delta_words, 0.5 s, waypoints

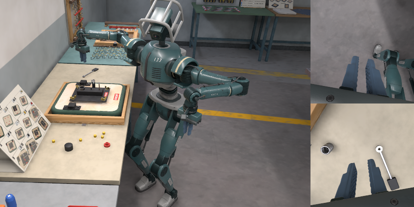R -514 865 2124, 0 100 -1, -80 1 60, 21. L 194 844 1197, 0 100 2, -78 -1 63, 14. Base. Camera 1030, 2 50 87, 100 -4 0

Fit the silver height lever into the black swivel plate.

R left 6 down 104 away 79 ccw 10 L right 0 B500500500
